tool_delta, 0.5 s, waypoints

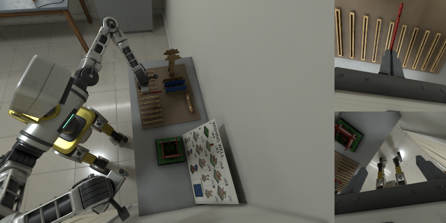R -156 674 -18, 0 100 -1, -50 0 -86, 110. L -89 1015 581, 15 99 3, 18 0 -98, 3. Base. Camera 1123, 4 92 40, 100 -4 0

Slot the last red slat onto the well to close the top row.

R500500500 L533701475499500502497 B500500500
